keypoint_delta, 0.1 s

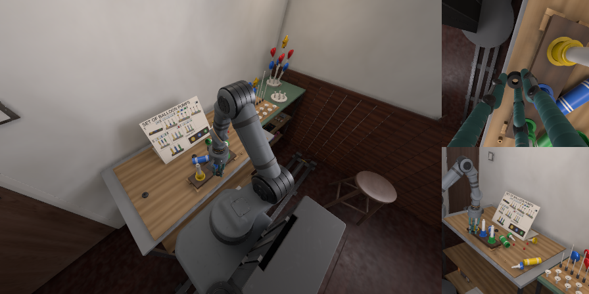R -14 762 427, -2 100 -8, -97 -4 -26, 32. Base. Camera 847, 0 78 63, 100 0 0

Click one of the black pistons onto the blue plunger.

R498447517470499486530501502
